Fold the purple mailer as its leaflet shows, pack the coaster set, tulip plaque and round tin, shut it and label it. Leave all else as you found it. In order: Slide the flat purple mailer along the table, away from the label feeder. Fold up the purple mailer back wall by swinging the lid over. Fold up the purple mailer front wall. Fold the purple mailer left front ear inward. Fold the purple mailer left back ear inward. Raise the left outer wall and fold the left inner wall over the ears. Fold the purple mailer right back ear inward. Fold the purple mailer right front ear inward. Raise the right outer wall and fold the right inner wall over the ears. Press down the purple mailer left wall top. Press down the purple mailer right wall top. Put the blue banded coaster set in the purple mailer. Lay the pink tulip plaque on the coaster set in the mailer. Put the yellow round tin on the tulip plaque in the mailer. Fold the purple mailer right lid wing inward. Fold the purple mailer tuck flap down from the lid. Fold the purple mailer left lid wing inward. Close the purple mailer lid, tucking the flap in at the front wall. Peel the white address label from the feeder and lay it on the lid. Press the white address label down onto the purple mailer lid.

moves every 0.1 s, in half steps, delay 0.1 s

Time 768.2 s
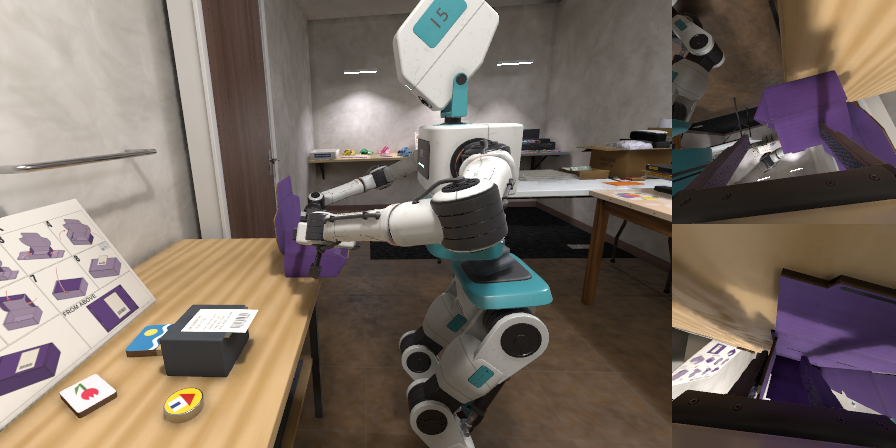C516 R470598521487540409599513491058e545555614 L493579480501542591401485508128e543532366

L499528518502500530500
L496520516501502519460
L488506514500502504460
L479498514498502495460
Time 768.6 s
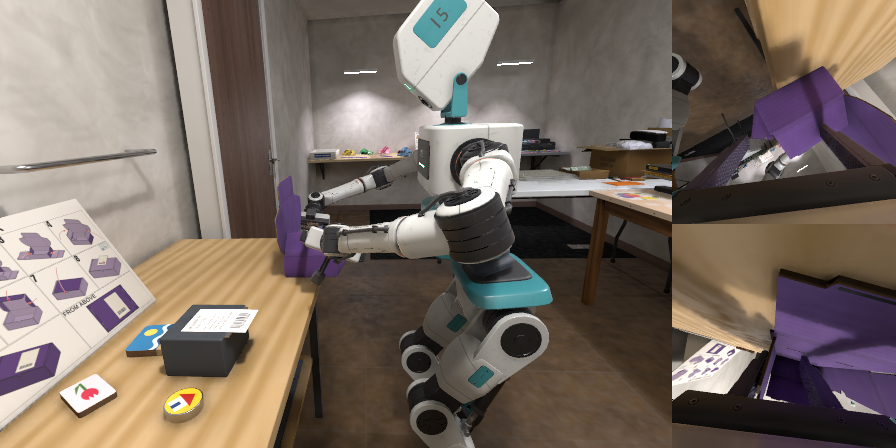C516 R470598521487539409599513492058e545555614 L492584483491539592408462507127e544536366

L474496511
L480496507498502495500
L491500504498500495476
hold
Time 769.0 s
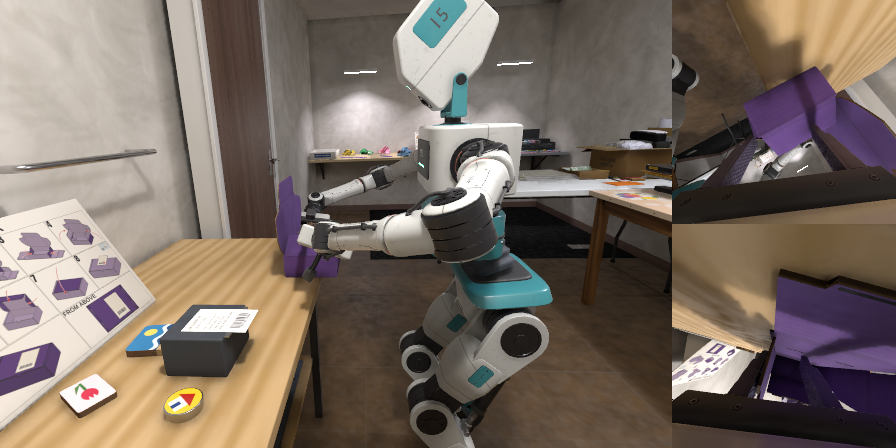C516 R470598521487539409599513492058e545555614 L488582485492539592407464508089e540536368

hold
hold
hold
L499508511493500487500
L498514520486498476500
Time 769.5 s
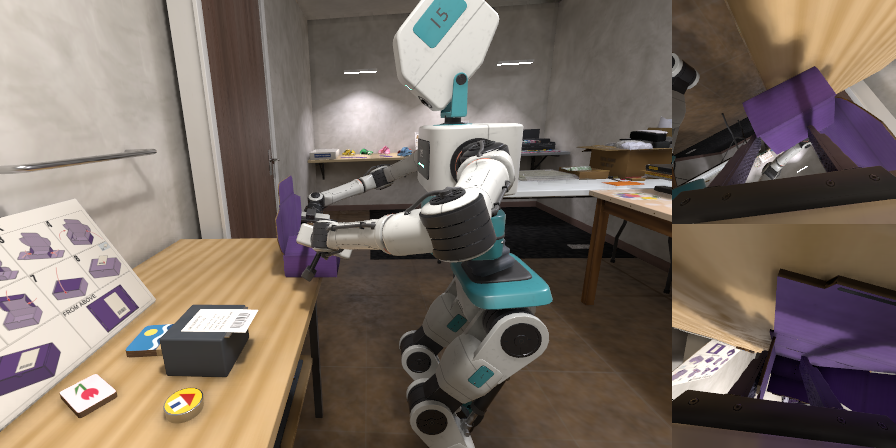C516 R470598521487539409599513492058e545555614 L488582486492539592407465507085e540536368

L500518521475496471500
L505520516463494471500e443438533
L511520508450496480500e441410546
L518520501439498487500e439394563
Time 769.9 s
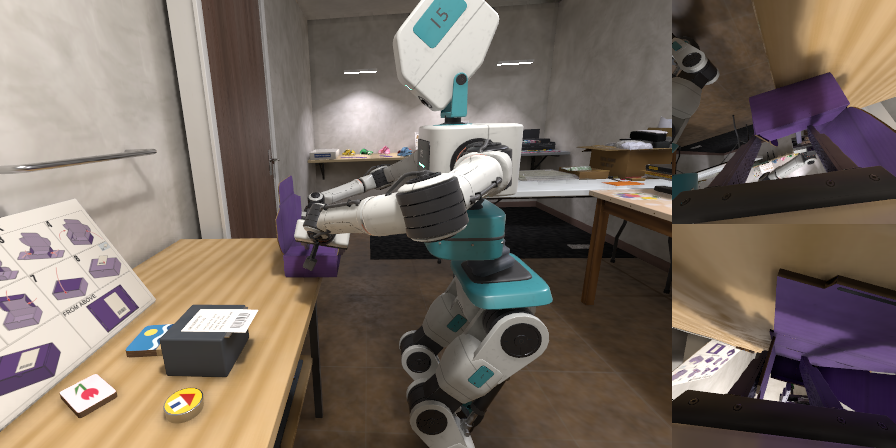C516 R470598521487539409599513492058e545555614 L489585489499556583402485509085e530528374

L517522486435514503500
L513526471434546526500
R504526505 L505526466444562531500
L495520472464558524500
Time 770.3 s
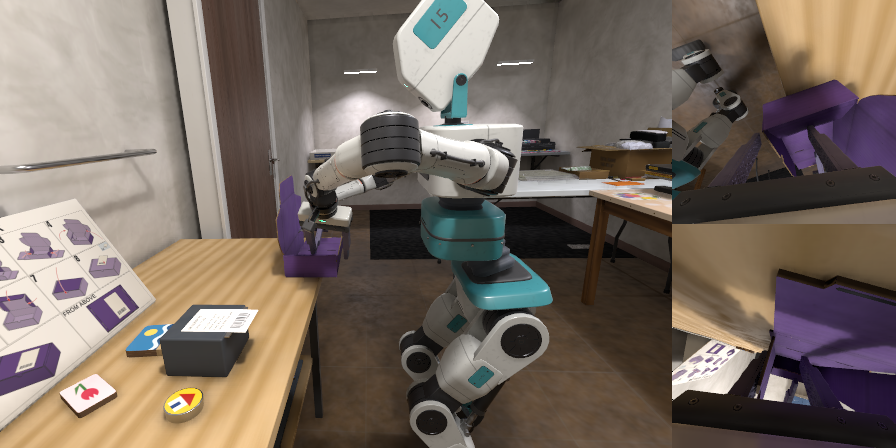C516 R470598521487539409599513492058e545555614 L493589487503588547406487530085e518507389

L490514476475552516500e481486535
L489512478478550515500e484486534
L478512481475562516485e479494539
L461512484474582515500e472502553
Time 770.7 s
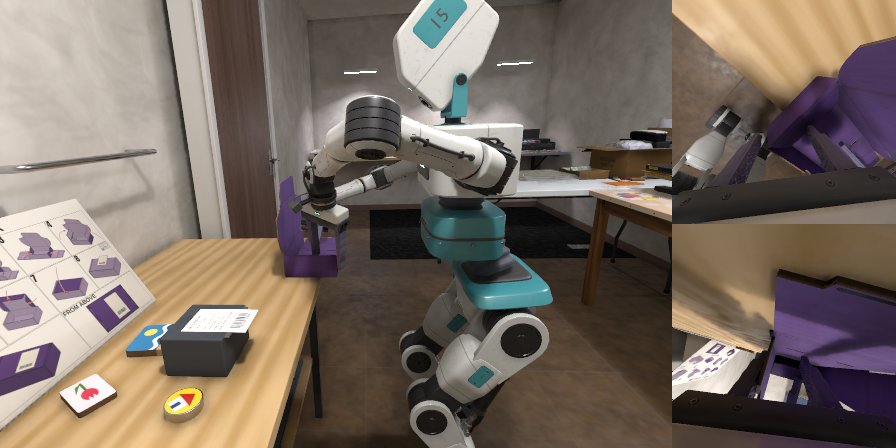C516 R470598521487539409599513492058e545555614 L491592481502597525430484569085e513502398

L453512490473596513470e469504561
L453510495475600509500e471508562
L463512501482578504484e479510548
L479516505493536501500
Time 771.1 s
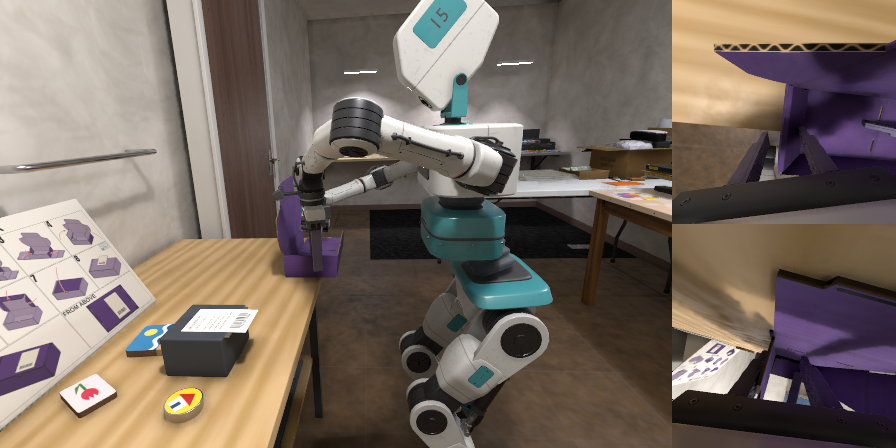C516 R470598521487539409599513492058e545555614 L482594479500600504492497600055e507503410

L494512503502508501460
L499504502509500500500
L500500496513498498500
L500498496518498496500
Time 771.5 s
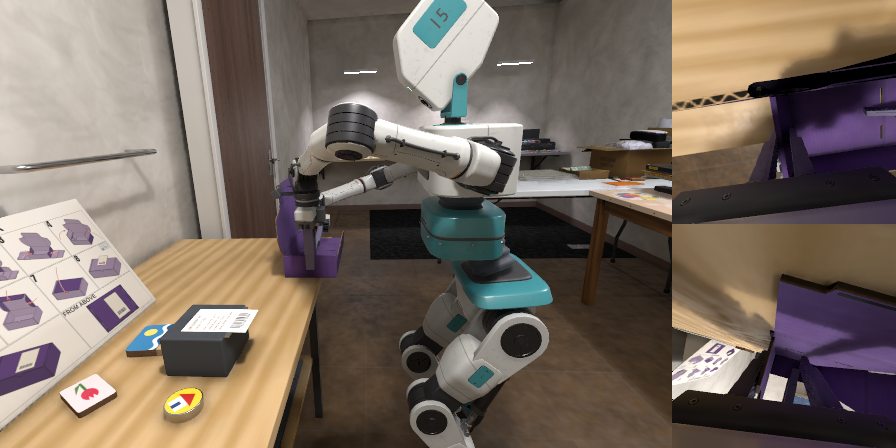C516 R470598521488539409599513492058e545555614 L479595480500600504509496600019e506505411

L499498497515498497500
L500500500507498499500
R501512514 L501500503500498500500
R496488532 L501502503494500499500
